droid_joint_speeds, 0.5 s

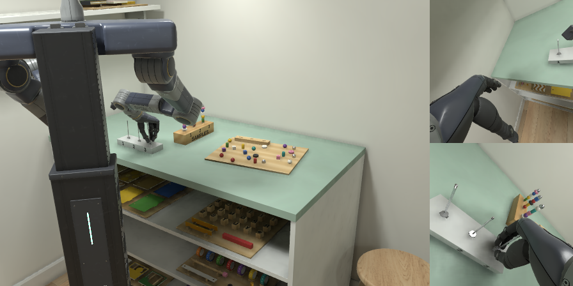R joints 25 48 -80 76 9 -95 91, 547 -175 53, -4 -9 -100, 70 -72 4, 6, tips 14 36 124, 23 57 125, 6 57 125, -10 42 58, -22 41 52. L joints -44 41 52 112 -24 -98 -24, 496 183 218, 0 0 -100, -100 0 0, 96, tips 15 12 123, 21 -106 124, 4 -106 125, -13 -107 122, -28 -104 102. Torso joints 633. Base. Camera -1185 -183 683, 92 -15 -36, -17 -99 -2

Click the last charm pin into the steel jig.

[0.19, -0.08, -0.08, 0.16, -0.06, 0.13, 0.08, 1.00, 0.003, -0.001, 0.000, 0.000, 0.000, 0.000, 0.000, 0.002, 0.001, 0.000, 0.000, 0.000, 0.000, 0.000, 0.000, 0.00, 0.00, 0.00, 0.00, 0.00, 0.00, 0.00, 0.00, 0.000, 0.000, 0.000, 0.000, 0.000, 0.000, 0.000, 0.000, 0.000, 0.000, 0.000, 0.000, 0.000, 0.000, 0.000, 0.000, 0.000, 0.000, 0.000]
